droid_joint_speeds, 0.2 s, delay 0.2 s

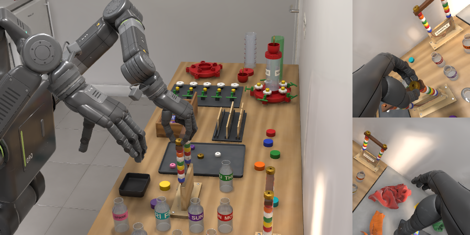R joints 134 58 -78 98 -87 103 -140, 436 -303 432, 0 0 -100, 100 0 0, 96, tips 15 -12 123, 21 106 124, 4 106 125, -13 107 122, -28 104 102. L joints 138 27 -116 110 88 -67 82, 486 67 246, -1 0 -100, -100 1 1, 14, tips 15 -32 124, 23 -60 125, 6 -61 125, -10 -42 56, -22 -42 51. Torso joints 233. Base. Camera 745 -1081 914, -20 87 -46, 98 20 -5

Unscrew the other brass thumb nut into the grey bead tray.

[0.00, -0.01, 0.00, 0.00, 0.00, 0.00, 0.01, 0.00, 0.000, 0.000, 0.000, 0.000, 0.000, 0.000, 0.000, 0.000, 0.000, 0.000, 0.000, 0.000, 0.000, 0.000, 0.000, -0.11, -0.63, -0.11, -0.79, 0.77, -0.96, 1.42, 0.99, 0.000, 0.000, 0.000, 0.000, 0.000, 0.000, 0.000, 0.000, 0.000, 0.000, 0.000, 0.000, 0.000, 0.000, 0.000, 0.000, 0.000, 0.000, 0.00]
